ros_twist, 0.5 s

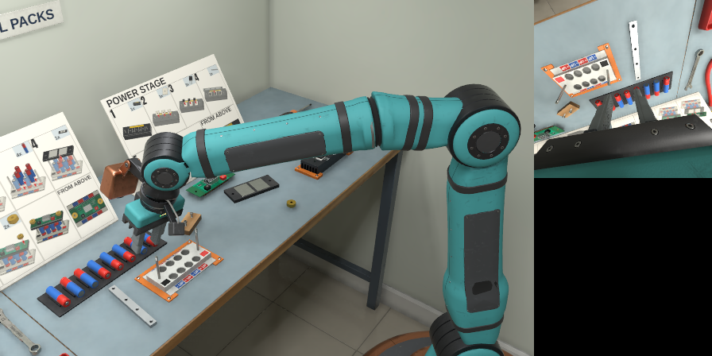R 156 709 136, 17 29 -94, -65 75 12, 36. Camera -718 566 850, 83 -10 -55, -13 -99 -1

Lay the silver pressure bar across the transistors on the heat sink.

twist: {linear: {x: -0.065, y: 0.063, z: -0.146}, angular: {x: -0.05, y: -0.22, z: -0.05}}
gripper: {position: 0.036}
